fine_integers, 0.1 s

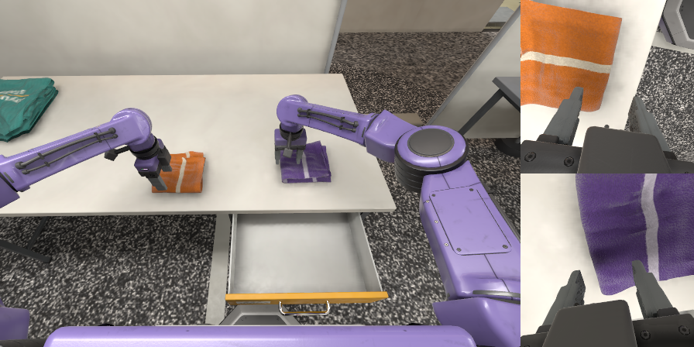R 617 -96 847, 0 -3 -100, 1 -100 3, 61. L 516 294 883, 0 0 -100, -100 -1 0, 59. Base. Head 0 54. Camera 123 -1 1453, 58 0 -81, 0 -100 0
61693,-9581,84692,31146,102,13,6069,51637,29403,88258,-22323,22096,-68,5872,0,0,0,-13,9500

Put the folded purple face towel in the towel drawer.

63156,-9627,83311,30446,102,1,6069,51662,29423,88207,-22329,22100,-71,5872,-18,0,0,-29,9495
